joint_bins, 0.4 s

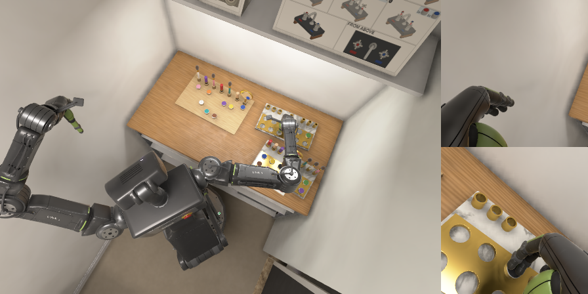R joints 88 129 -105 95 77 -45 26, 135 -710 55, -7 9 -99, 60 -80 -11, 40, tips 15 19 124, 23 74 125, 6 74 125, -10 40 66, -22 39 59. L joints -35 147 92 88 105 -102 57, 399 129 535, 0 0 -100, -100 0 0, 96, tips 15 12 123, 21 -106 124, 4 -106 125, -13 -107 122, -28 -104 102. Torso joints 447. Base. Camera -180 -152 1304, 28 -15 -95, -48 -88 0

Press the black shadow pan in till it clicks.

130 126 121 125 127 133 129 110 128 128 128 128 128 128 128 128 128 128 128 128 128 128 128 128 129 128 127 128 128 128 255 128 128 128 128 128 128 128 128 128 128 128 128 128 128 128 128 128 128 128
